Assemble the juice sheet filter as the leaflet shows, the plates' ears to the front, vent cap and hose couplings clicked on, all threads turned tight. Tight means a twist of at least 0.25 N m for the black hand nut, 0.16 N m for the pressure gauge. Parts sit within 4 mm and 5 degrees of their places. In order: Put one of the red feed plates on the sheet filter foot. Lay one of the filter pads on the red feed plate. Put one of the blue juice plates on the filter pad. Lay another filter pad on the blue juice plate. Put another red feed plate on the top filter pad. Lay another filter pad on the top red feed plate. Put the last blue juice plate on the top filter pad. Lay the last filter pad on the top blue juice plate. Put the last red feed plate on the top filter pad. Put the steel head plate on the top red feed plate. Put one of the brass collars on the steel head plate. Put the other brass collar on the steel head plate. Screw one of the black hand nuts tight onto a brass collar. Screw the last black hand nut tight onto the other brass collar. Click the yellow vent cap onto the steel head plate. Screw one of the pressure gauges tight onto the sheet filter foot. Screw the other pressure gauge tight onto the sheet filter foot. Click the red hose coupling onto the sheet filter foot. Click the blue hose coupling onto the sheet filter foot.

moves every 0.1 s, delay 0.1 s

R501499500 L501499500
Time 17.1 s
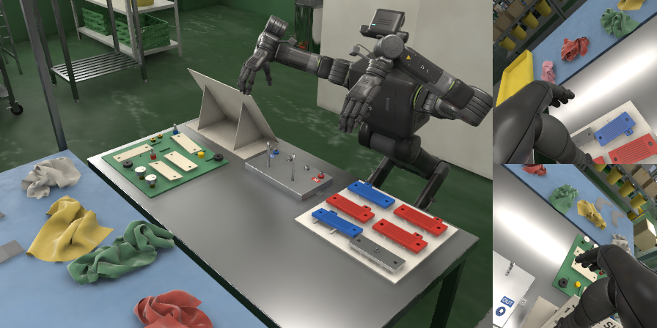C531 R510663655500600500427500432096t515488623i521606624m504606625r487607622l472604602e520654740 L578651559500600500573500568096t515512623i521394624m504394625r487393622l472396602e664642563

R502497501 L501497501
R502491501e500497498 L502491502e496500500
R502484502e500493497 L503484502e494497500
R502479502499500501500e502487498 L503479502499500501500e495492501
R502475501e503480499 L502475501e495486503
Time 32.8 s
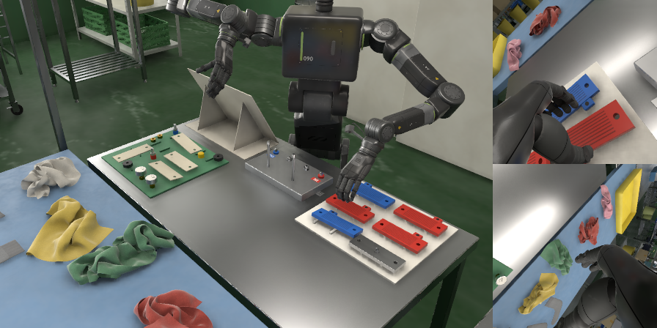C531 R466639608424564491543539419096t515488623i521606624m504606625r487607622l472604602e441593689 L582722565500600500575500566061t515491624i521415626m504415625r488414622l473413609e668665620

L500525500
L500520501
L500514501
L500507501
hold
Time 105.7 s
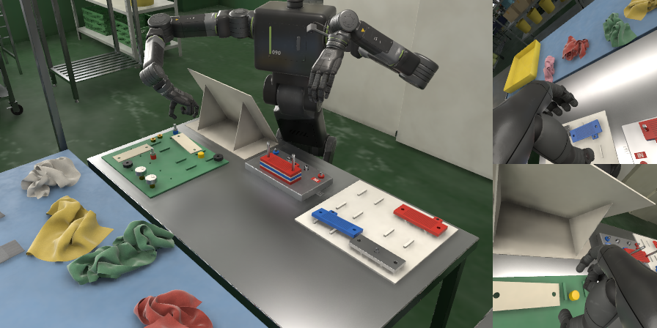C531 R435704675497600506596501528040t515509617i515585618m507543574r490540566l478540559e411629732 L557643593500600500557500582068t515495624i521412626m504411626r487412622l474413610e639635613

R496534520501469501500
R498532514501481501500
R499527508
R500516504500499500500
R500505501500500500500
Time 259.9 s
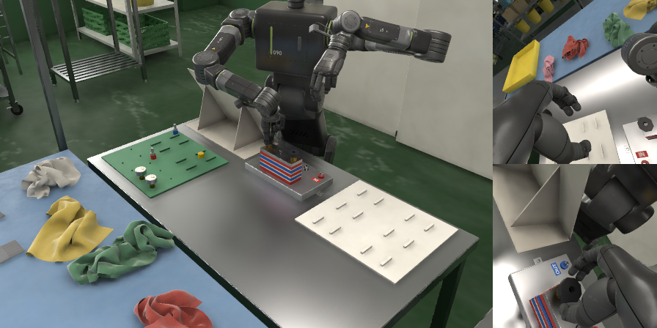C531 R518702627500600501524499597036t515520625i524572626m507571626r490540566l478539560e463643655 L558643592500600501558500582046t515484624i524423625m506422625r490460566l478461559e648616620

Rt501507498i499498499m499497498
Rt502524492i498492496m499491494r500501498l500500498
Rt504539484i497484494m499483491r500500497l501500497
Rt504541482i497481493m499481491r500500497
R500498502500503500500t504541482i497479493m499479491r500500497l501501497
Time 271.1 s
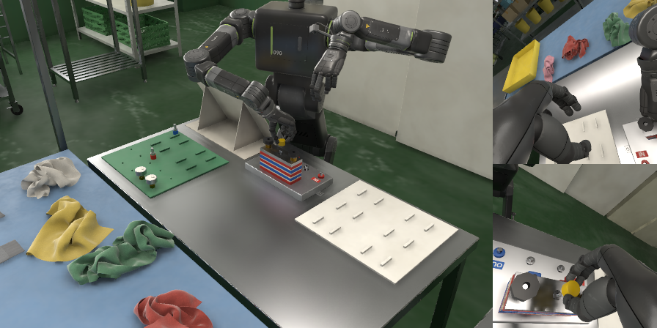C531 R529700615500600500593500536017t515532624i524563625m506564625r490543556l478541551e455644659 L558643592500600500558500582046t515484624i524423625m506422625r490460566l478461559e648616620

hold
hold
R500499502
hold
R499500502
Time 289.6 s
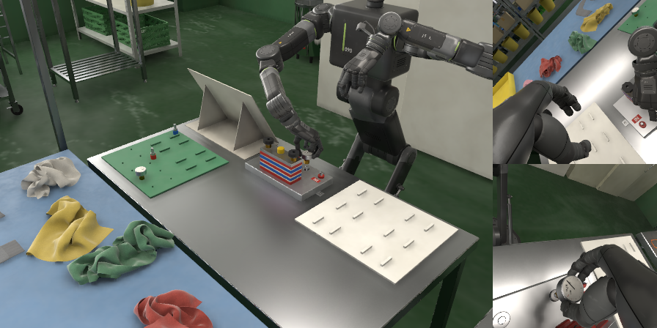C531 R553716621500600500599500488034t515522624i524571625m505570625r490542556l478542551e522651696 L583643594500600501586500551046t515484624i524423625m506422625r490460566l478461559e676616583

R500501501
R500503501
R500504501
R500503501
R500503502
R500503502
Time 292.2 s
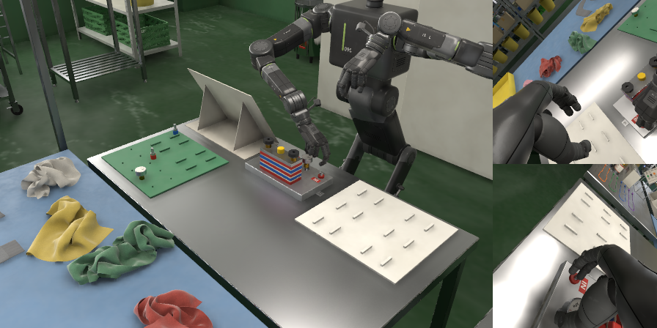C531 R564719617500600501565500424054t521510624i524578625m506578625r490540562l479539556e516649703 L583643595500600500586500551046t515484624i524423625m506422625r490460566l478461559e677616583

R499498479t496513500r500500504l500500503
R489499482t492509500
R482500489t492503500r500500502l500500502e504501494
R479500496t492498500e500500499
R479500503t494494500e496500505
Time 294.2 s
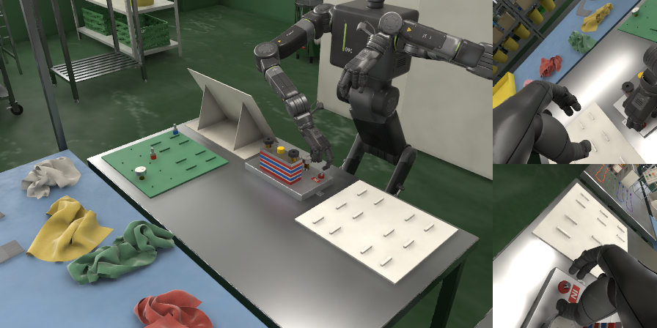C531 R562719610500600500565500424040t519523624i524578625m506579625r490540566l478539559e519650698 L583643594500600501586500551046t515484624i524423625m506422625r490460566l478461559e676616583

R477501503t492494500
R480501511t495491501
R486501517t498489501
R494499520t501490501
R502499521t504492501e490495513
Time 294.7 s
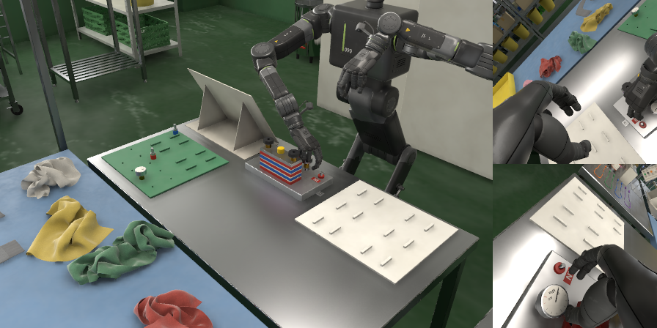C531 R554719615500600500566500425048t508515624i524578625m506579625r490540566l478539559e515651704 L583643594500600501586500551046t515484624i524423625m506422625r490460566l478461559e676616583

R506499517t506495501
R505499510t507499501
Rt507502500
Rt505504500
Rt504505500
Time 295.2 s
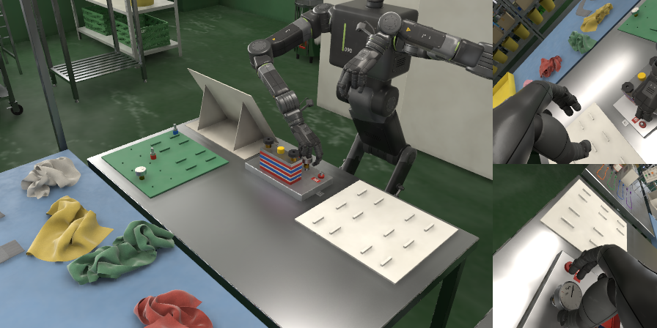C531 R555720619500600500566500425054t515509624i524578625m506579625r490540566l478539559e513650706 L583643594500600501586500551046t515484624i524423625m506422625r490460566l478461559e677616583

R501499501t503506500
R507499503t502507500
R514499505t502507500
R519498502t502508500
R520498496t502510500
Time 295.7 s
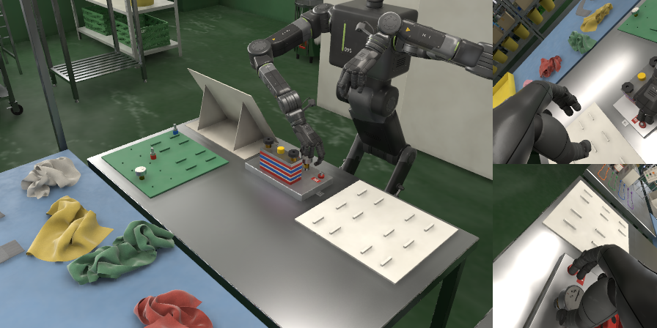C531 R559720621500600500566500424054t517509625i524578625m506579625r490540566l478539559e513649706 L583643595500600501586500551046t515484624i524423625m506422625r490460566l478461559e677616583

R516498488t500511499
R511498482t498511499
R502498480t495509499
R494499482t493505500
R486500487t493500500
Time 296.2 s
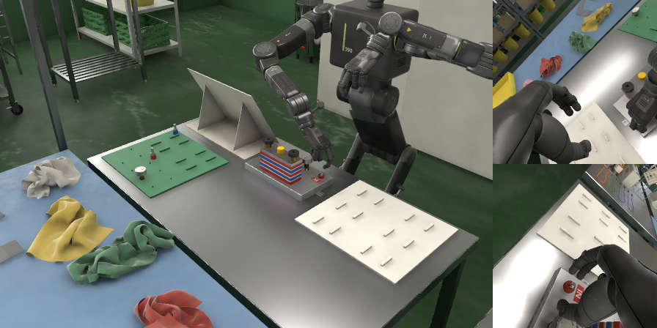C531 R564720612500600500565500424040t519523624i524578625m506579625r490540566l478539559e519651699 L583643594500600501586500551046t515484624i524423625m506422625r490460566l478461559e677616583

R481500492t494496500
R479500499t495493500
R479500507t496491501e494498507
R484500514t499489501
R489500519t501488501
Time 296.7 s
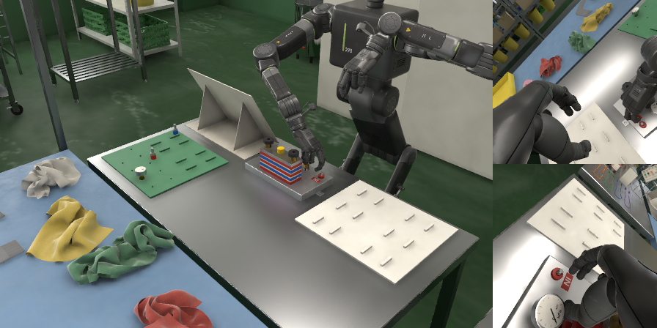C531 R554720613500600500566500425045t509518624i524578625m506579625r490540566l478539559e517651701 L583643594500600501586500551046t515484624i524423625m506422625r490460566l478461559e676616583

R498499521t504490501
R505500522t505493501
R513500517t506497500
R517499511t506501500
R519499502t505503500
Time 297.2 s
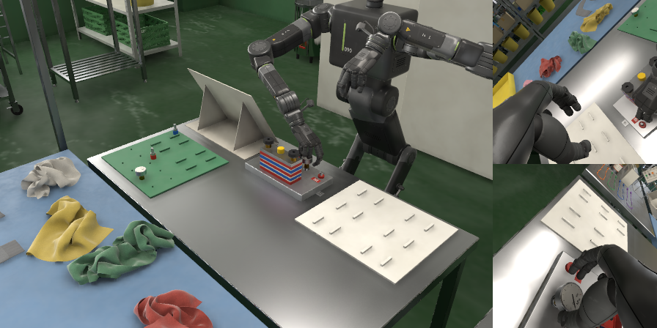C531 R558720620500600500566500425056t515507624i524578625m506579625r490540566l478539560e513650707 L583643595500600501586500551046t515484624i524423625m506422625r490460566l478461559e677616583

R518499495t503506500
R515499489t501507500e509498484
R510499484t498509500
R502498481t496510500
R493498481t493510500
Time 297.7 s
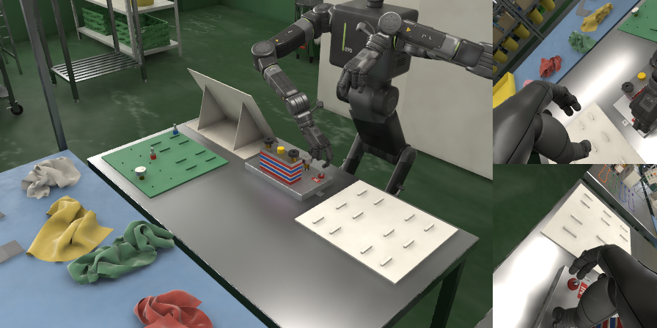C531 R565720615500600501565500424050t523514624i524578625m506579625r490540566l478539559e518650700 L583643594500600501586500551046t515484624i524423625m506422625r490460566l478461559e677616583

R484499485t491506499
R479500491t490501499
R477501500t491496500
R478501507t494492501
R483500514t497490501
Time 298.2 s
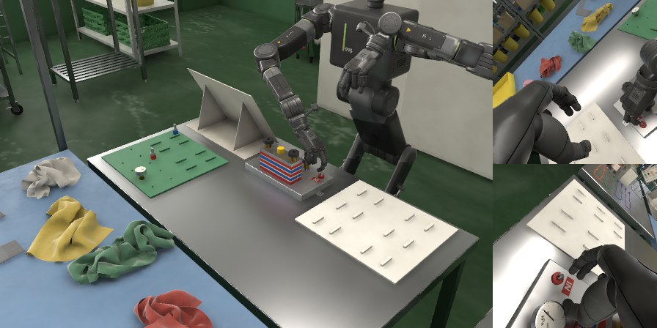C531 R556720610500600500565500424040t510524623i524578625m506579625r490540566l478539560e518651700 L583643594500600501586500551046t515484624i524423625m506422625r490460566l478461559e676616583

R489500519t500489501
R497500521t503491501
R504501521t505493501e490495512
R506500515t507497500
Rt507501500
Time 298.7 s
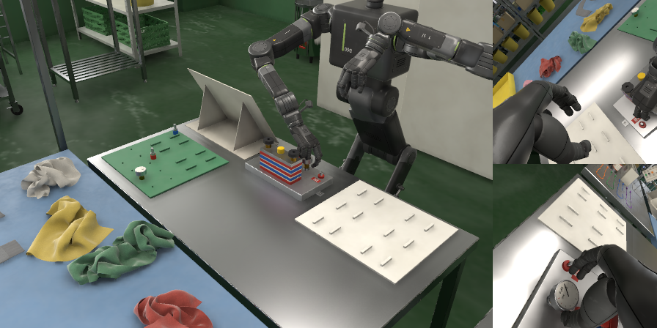C531 R555720619500600500566500425054t511509624i524578625m506579625r490540566l478539560e513650706 L583643595500600501586500551046t515484624i524423625m506422625r490460566l478461559e676616583

Rt506503500
Rt504504500
Rt503505500
R504499502t503507500
R511499505t503507500
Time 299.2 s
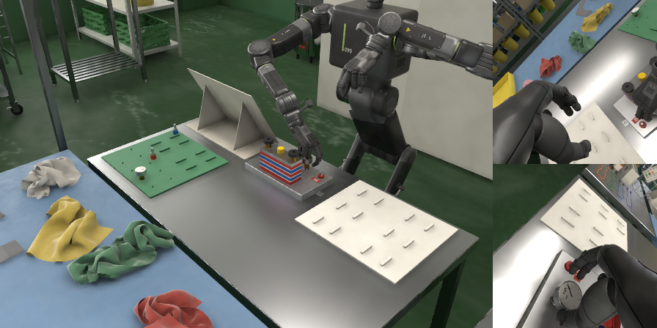C531 R556720619500600500566500425054t515509624i524578625m506579625r490540566l478539560e513650706 L583643594500600501586500551046t515484624i524423625m506422625r490460566l478461559e676616583

R517498504t503508500
R520498499t502510500
R519498492t501511500
R514498485t499512500
R506499482t496510499
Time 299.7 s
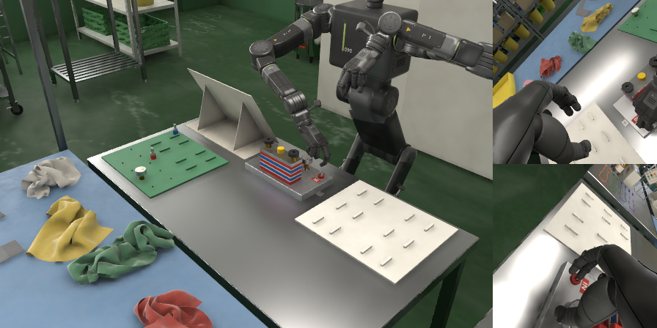C531 R564720618500600500566500424048t521515625i524578625m506579625r490540566l478539560e516650702 L583643594500600501586500551046t515484624i524423625m506422625r490460566l478461559e677616583

R497499481t494507499
R489499483t493502499
R483499489t493498500
R480500496t494494500
R479500503t496492501
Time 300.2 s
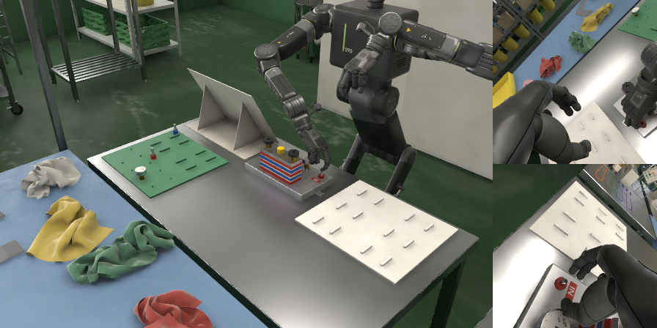C531 R559720610500600500566500425039t514525623i524578625m506579625r490540566l478539560e519652698 L583643594500600501586500551046t515484624i524423625m506422625r490460566l478461559e676616583

R481500510t498490501
R486500517t500488501e490497513
R494500521t502489501e489496515
R501501522t505491501e490497514
R509501520t507494501e492498511
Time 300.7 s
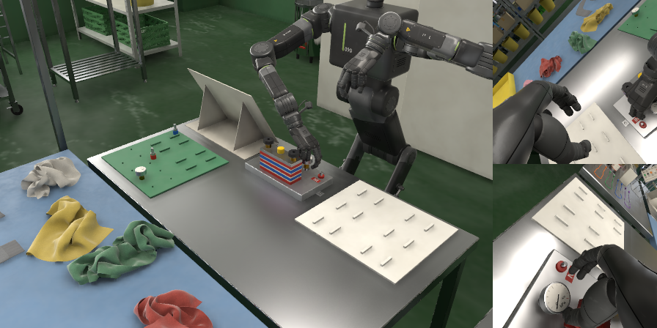C531 R554720617500600500566500425052t510511624i524578625m506579625r490540566l479539560e514651705 L583643594500600501586500551046t515484624i524423625m506422625r490460566l478461559e676616583

R515499514t507499500e496497504
R519498507t505502500
R519499499t503505500
R517499492t502506500
R513499486t500508500
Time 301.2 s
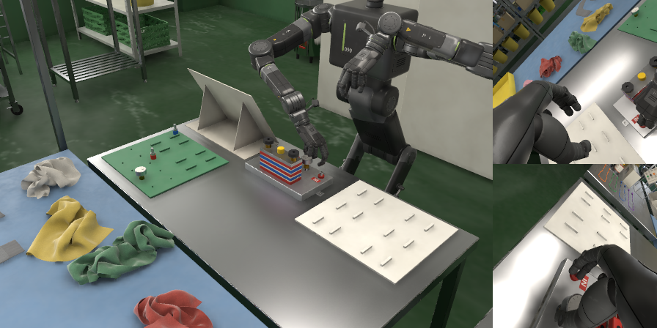C531 R563720618500600500566500424056t520507624i524578625m506579625r490540566l478539559e515650704 L583643594500600501586500551046t515484624i524423625m506422625r490460566l478461559e677616583

R506499483t498510500
R498499481t495511500
R489498482t492509499
R481499488t490504499
R478500495t490499500
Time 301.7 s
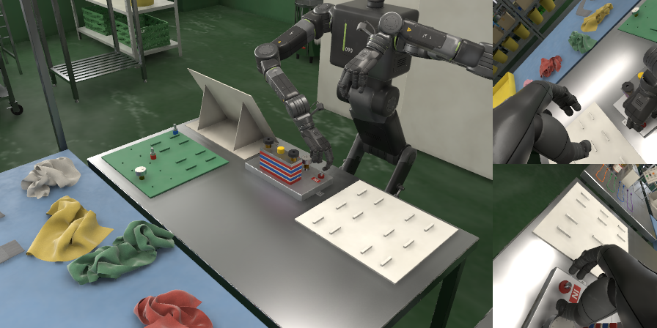C531 R562720610500600500565500424040t518523623i524578625m506579625r490540566l478539559e519651698 L583643594500600501586500551046t515484624i524423625m506422625r490460566l478461559e676616583

R477501503t492494500
R480501511t495491501
R485500518t499490501e489498514
R493499520t502492501e488495515
R500501521t505493501
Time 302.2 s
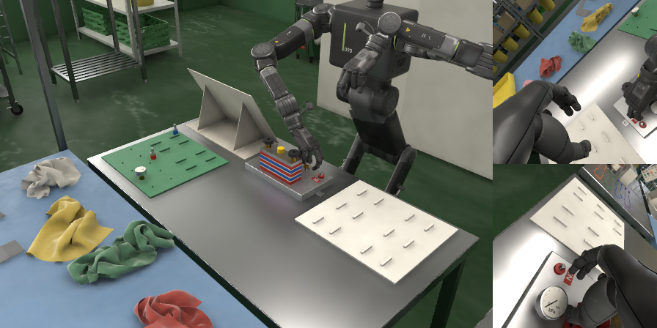C531 R554720615500600499566500425048t508516624i524578625m506579625r490540566l479539560e515651703 L583643594500600501586500551046t515484624i524423625m506422625r490460566l478461559e676616583

R504501520t506495501
R501500516t508498500
R496499511500494500500t507501500
R495500506501480500500t503503500
R498499502500466500500t500504500
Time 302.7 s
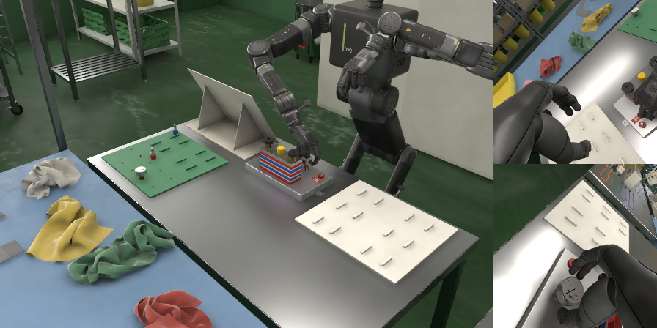C531 R553721621499600500574501433052t516511624i524578625m506579625r490540566l478539559e513652707 L583643595500600501586500551046t515484624i524423625m506422625r490460566l478461559e677616583

R500499500500459500500
R501499501500460500500t499502500
R501498502500475499500
hold
R499499502
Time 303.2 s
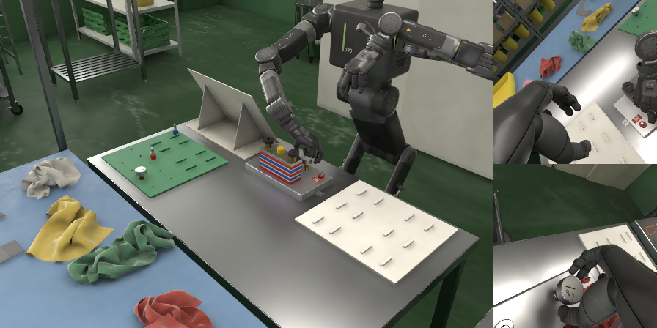C531 R554720621501600500597499478049t515515624i524578625m506579625r490540566l478539559e521655698 L583643594500600501586500551046t515484624i524423625m506422625r490460566l478461559e676616583

hold
hold
hold
Rt500503500i500496500m500497500
Rt500509500i500491500m500491500
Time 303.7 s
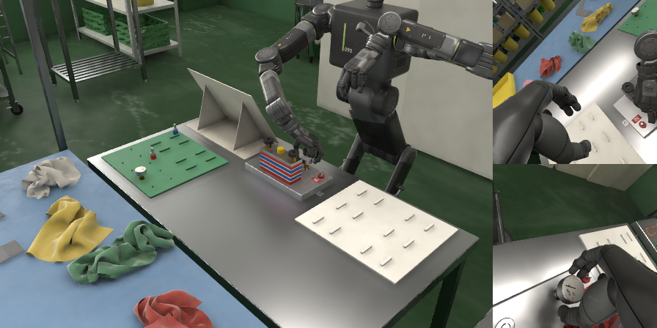C531 R553720621501600500597499477048t515515624i524578625m506578625r490540566l478539559e521654698 L583643594500600501586500551046t515484624i524423625m506422625r490460566l478461559e676616583

Rt500512500i500488500m500488500
Rt499511500i500488500m500488500
Rt500508498i499496499m500498499
Rt502525492i498489496m499491495r500500497l500500498
Rt504540484i497482493m499484492l501500497
Rt504541483i497479493m499481492r500500497
